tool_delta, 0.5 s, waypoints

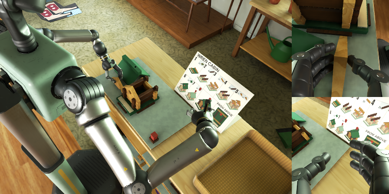R 273 887 600, 13 59 79, 99 0 -16, 36, tips 0 -28 144, 23 26 146, 0 26 147, -23 26 146. L -171 1111 1001, 47 71 -53, -78 4 -63, 22, tips 0 21 145, 23 -18 147, 0 -19 146, -23 -19 146. Base. Camera 1181, 2 79 61, 100 -2 0

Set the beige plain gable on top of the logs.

R500500500500500500499t500500500i500499500m500500500r500500500 L493500506500500500480t500479491i500512495m500512496r500512496 B500500500
